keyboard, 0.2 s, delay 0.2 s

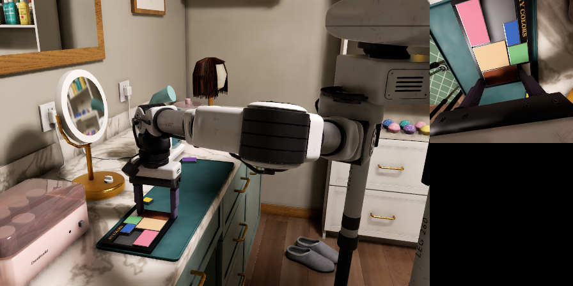R -134 417 776, 0 100 0, -97 0 25, 76. Camera 444, 0 30 95, 100 -1 0

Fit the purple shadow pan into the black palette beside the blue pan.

> d5 r15 w16 k1 e3
